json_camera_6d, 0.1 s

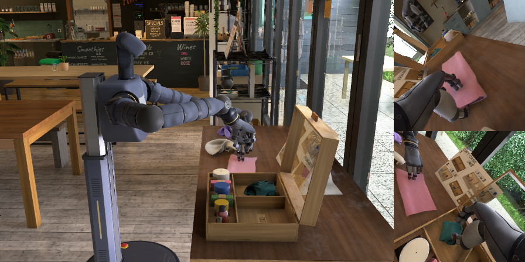R 184 67 1586, 3 96 30, 89 -15 42, 27, tips 15 26 124, 23 68 125, 6 67 125, -10 40 66, -22 40 59. L 227 134 1994, 0 98 18, 15 -18 97, 49, tips 15 -14 125, 24 -78 125, 6 -78 125, -10 -40 66, -22 -39 59. Base. Camera 743, -2 -95 -30
{"right": {"position": [0.184, 0.067, 1.586], "rotation": [-0.450, -0.253, 0.857, 0.893, -0.155, 0.423], "gripper": 0.027, "thumb": [0.015, 0.026, 0.124], "index": [0.023, 0.068, 0.125], "middle": [0.006, 0.067, 0.125], "ring": [-0.010, 0.040, 0.066], "little": [-0.022, 0.040, 0.059]}, "left": {"position": [0.227, 0.134, 1.994], "rotation": [-0.989, -0.024, 0.146, 0.148, -0.178, 0.973], "gripper": 0.049, "thumb": [0.015, -0.014, 0.125], "index": [0.024, -0.078, 0.125], "middle": [0.006, -0.078, 0.125], "ring": [-0.010, -0.040, 0.066], "little": [-0.022, -0.039, 0.059]}, "base": [0.000, 0.000, 0.000]}

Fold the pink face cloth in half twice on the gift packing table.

{"right": {"position": [0.185, 0.067, 1.586], "rotation": [-0.450, -0.253, 0.857, 0.893, -0.154, 0.423], "gripper": 0.027, "thumb": [0.015, 0.026, 0.124], "index": [0.024, 0.068, 0.125], "middle": [0.006, 0.067, 0.125], "ring": [-0.010, 0.040, 0.066], "little": [-0.022, 0.040, 0.059]}, "left": {"position": [0.226, 0.137, 1.991], "rotation": [-0.989, -0.026, 0.146, 0.148, -0.160, 0.976], "gripper": 0.030, "thumb": [0.015, -0.018, 0.124], "index": [0.024, -0.073, 0.125], "middle": [0.006, -0.073, 0.125], "ring": [-0.010, -0.040, 0.066], "little": [-0.021, -0.039, 0.059]}, "base": [0.000, 0.000, 0.000]}
